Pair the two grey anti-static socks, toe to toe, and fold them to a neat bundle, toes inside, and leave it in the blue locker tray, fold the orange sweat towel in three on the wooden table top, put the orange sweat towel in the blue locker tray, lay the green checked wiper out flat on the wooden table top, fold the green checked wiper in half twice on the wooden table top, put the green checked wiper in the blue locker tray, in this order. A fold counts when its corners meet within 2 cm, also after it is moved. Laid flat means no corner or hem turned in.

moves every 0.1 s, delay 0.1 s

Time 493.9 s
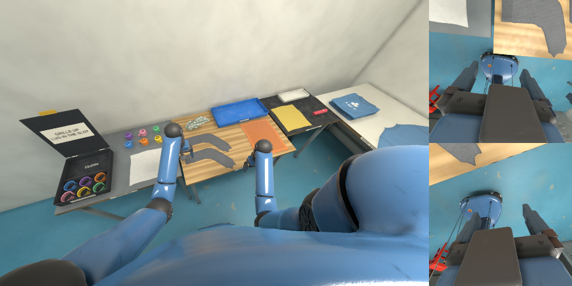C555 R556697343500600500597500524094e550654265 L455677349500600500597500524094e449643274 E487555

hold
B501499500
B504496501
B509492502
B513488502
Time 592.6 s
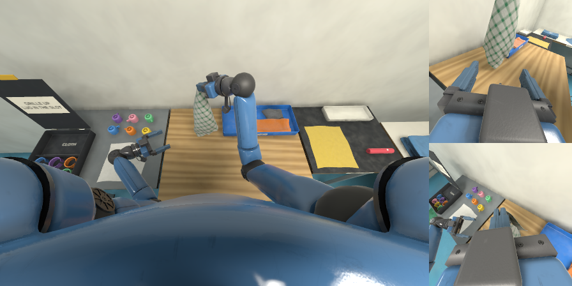C563 R482609373433551554566508574002e539639291 L435667342583517553554500416093e441651252 E500563

hold
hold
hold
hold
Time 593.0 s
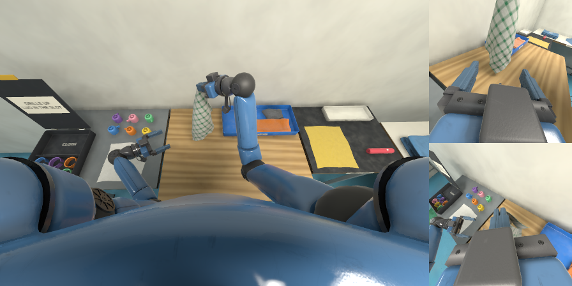C563 R482609373433551554566508574002e539639291 L435667342583517553554500416093e441651252 E500563

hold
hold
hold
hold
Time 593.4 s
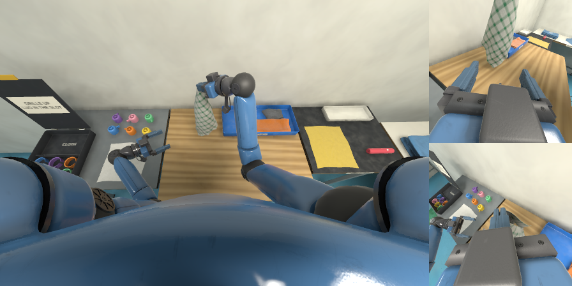C563 R482609373433551554566508574002e539639291 L435667342583517553554500416093e441651252 E500563

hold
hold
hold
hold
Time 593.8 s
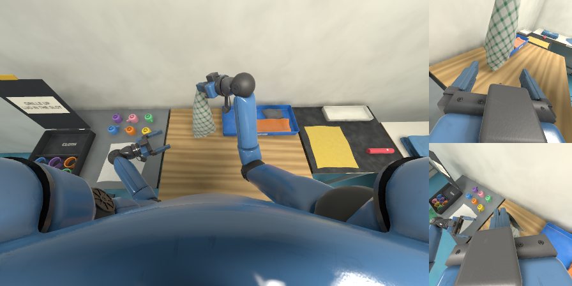C563 R482609373433551554566508574002e539639291 L435667342583517553554500416093e441651252 E500563

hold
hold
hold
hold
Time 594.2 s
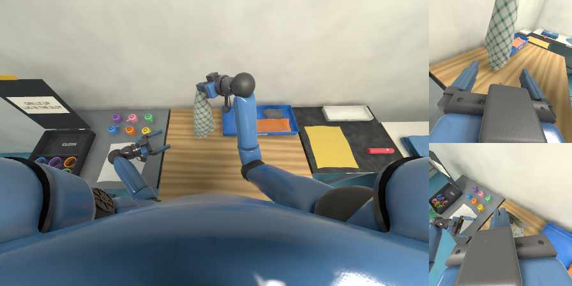C563 R482609373433551554566508574002e539639291 L435667342583517553554500416093e441651252 E500563

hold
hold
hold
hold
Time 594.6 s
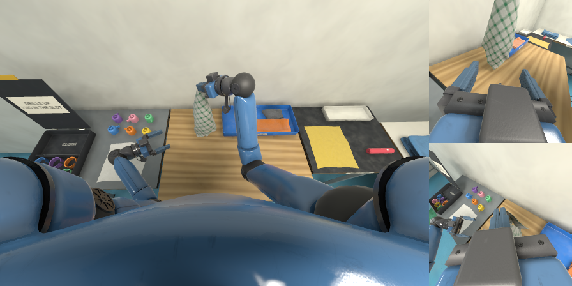C563 R482609373433551554566508574002e539639291 L435667342583517553554500416093e441651252 E500563

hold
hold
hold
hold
